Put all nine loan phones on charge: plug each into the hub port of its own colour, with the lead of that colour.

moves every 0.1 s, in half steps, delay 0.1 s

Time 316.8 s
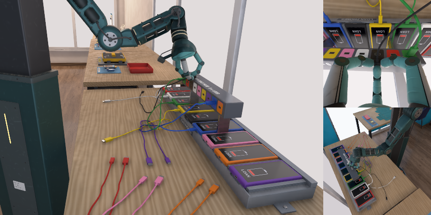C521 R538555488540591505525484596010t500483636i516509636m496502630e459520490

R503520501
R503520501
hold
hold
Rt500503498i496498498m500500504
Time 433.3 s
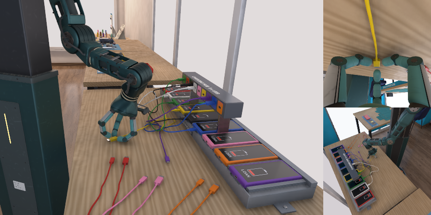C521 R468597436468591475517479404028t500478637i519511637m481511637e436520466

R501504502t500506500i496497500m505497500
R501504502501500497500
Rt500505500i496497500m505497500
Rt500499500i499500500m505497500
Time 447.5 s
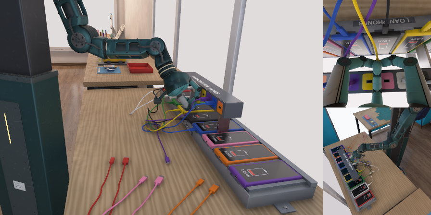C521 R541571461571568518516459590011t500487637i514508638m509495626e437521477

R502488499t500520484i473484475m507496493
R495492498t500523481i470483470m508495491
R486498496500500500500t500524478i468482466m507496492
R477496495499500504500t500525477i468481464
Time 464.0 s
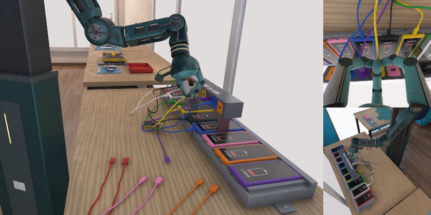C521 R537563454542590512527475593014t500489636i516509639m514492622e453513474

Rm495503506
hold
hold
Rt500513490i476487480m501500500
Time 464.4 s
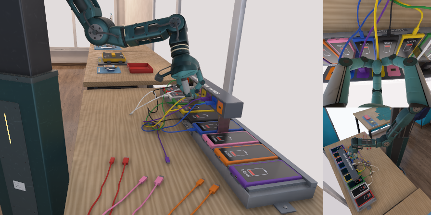C521 R537563454542590512527475593012t500489637i516509640m511493625e453513474

Rt500516487i474485476m503498497
Rt500518485i471484472m505497494
Rt500516488i473485476m502499498
Rt500512492i477487482m497502504
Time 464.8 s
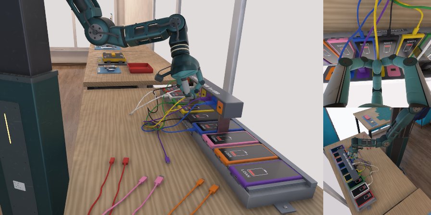C521 R537563454542590512527475593014t500490636i516509640m514492622e453513474

Rt500511493m495503506
hold
hold
hold
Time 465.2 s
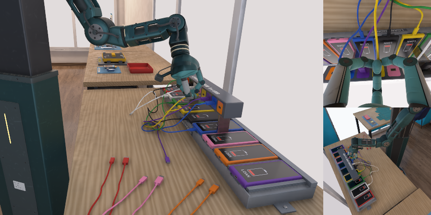C521 R537563454542590512527475593012t500489637i516509640m511493625e453513474

Rt500512491i477487481m499500501
Rt500515489i474485477m502499498
Rt500517486i472484472m504498495
Ri471484472
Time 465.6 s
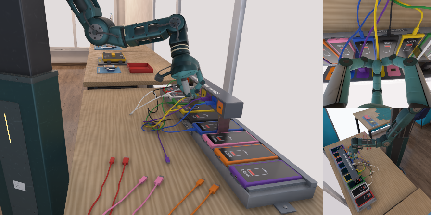C521 R537563454542590512527475593012t500489637i516509640m512493625e453513474

Rt500513490i475486478m499500501
Rt500511493i477487481m496503505
Ri477487481m495503506
Ri477487481
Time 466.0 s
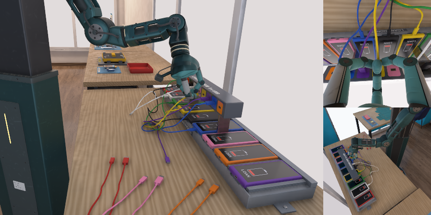C521 R537563454542590512527475593013t500489637i516509640m513493624e453513474

hold
Rt500512491i477487480m500500501
Rt500515489i474485476m502499498
Rt500517487i472484472m505497495
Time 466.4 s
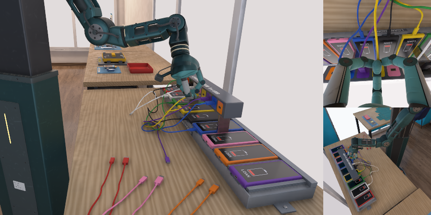C521 R537563454542590512527475593012t500489637i516509640m511493625e453513474

Ri471484472
Rt500513490i475486478m499500501
Rt500511493i477487481m495503506
Ri477487481
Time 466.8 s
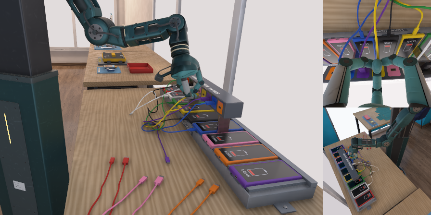C521 R537563454542590512527475593014t500489637i516509640m514492622e453513474

Rm497502504
hold
Rt500514490i475486478m501500499
Rt500516487i473485474m503498496
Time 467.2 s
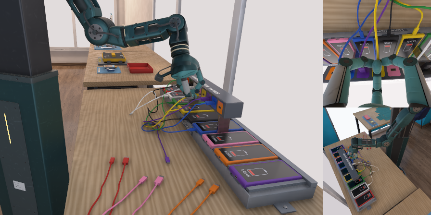C521 R537563454542590512527475593012t500489638i516509640m511493625e453513474

Rt500518485i471484471m505497494
Rt500515488i473485475m502499498
Rt500511493i477487481m496502505
Ri477487481
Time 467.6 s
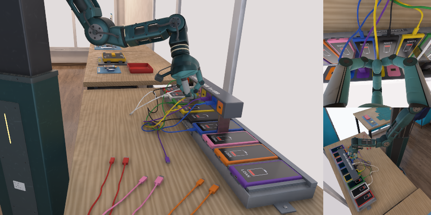C521 R537563454542590512527475593014t500489636i516509640m515491621e453513474

Ri477487481
Rt500512492m498501502
Rt500513490i476487479m500500499
Rt500514489i476486478m501500499
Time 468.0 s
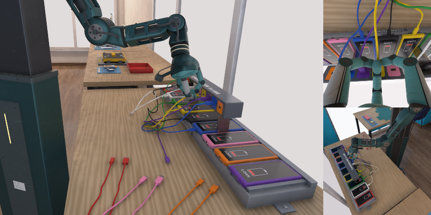C521 R537563454542590512527475593012t500488638i516509640m511493626e453513474

Rt500516487i473485474m503498496
Rt500515489i475486477m501499499
Rt500512491i477488481m498501502
Rt500511492m497502504
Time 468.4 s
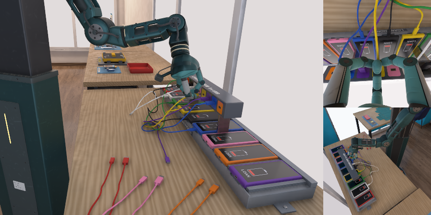C521 R537563454542590512527475593013t500489637i516509639m513492623e453513474

hold
Rm499501502
Rt500514490i476487479m501499499
Rt500516487i473485474m503498496
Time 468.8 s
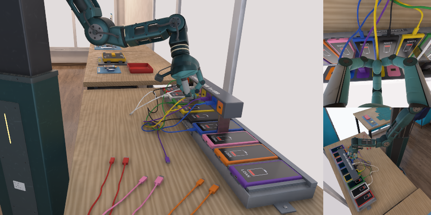C521 R537563454542590512527475593012t500488637i515509639m511493625e453513474

Rt500518486i472484472m505497494
Rt500514490i476486479m500500499
Rt500512493i478488482m496502505
Rt500512492
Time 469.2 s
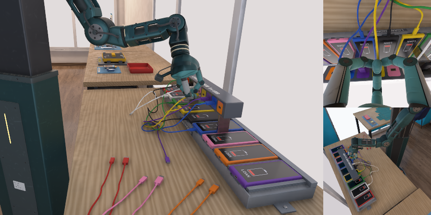C521 R537563454542590512527475593013t500488637i515509639m513492623e453513474

hold
Rt500514489i478487483m499500500
Rt500516487i475486479m502499497
Rt500518484i473484475m505497494
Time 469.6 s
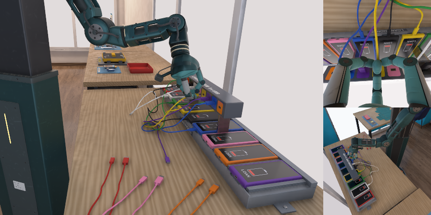C521 R537563454542590512527475593012t500488637i515509639m511493625e453513474

Rt500518485m505497495
Rt500514490i476486481m499500502
Rt500512492i478487483m495503506
hold
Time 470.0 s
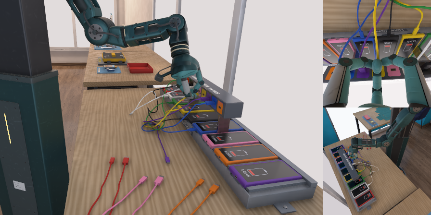C521 R537563454542590512527475593014t500489636i516509640m514492623e453513474

hold
hold
hold
hold
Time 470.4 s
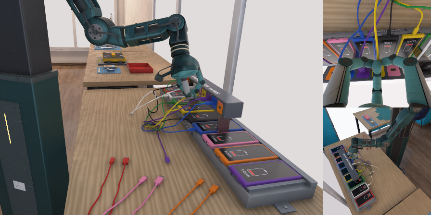C521 R537563454542590512527475593012t500489637i516509640m512493625e453513474

Rm499501501
hold
Rt500513490i477487481m500500501
Rt500512491i478487482m499501502
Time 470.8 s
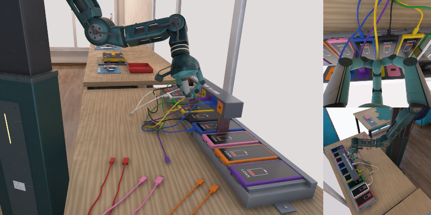C521 R537563454542590512527475593012t500489637i516509640m512493625e453513474

hold
hold
hold
hold
Rt500515489i475486479m501499499
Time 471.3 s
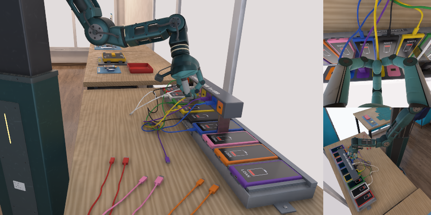C521 R537563454542590512527475593012t500489636i516509640m512493625e453513474

Rt500517487i473484475m504498496
Rt500518486i471483473m505497495
Rt500515489i474485478m501499500
Rt500511492i478487482m496502505
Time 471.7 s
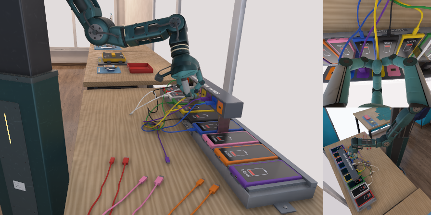C521 R537563454542590512527475593014t500490636i516509640m515491622e453513474

hold
hold
hold
hold
